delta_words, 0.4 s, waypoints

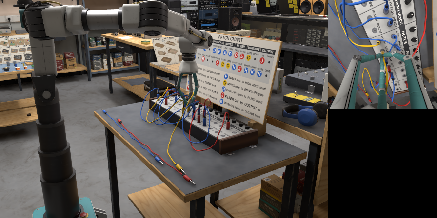R 103 481 1424, 0 100 1, 93 0 -36, 4, tips 0 -5 200, 9 5 200, -8 4 200. Base. Camera 607, -1 34 94, 100 2 0

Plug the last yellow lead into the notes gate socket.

R down 31 near 1 tipaway 0 close 4t500509497i490494496m511495496 B500500500
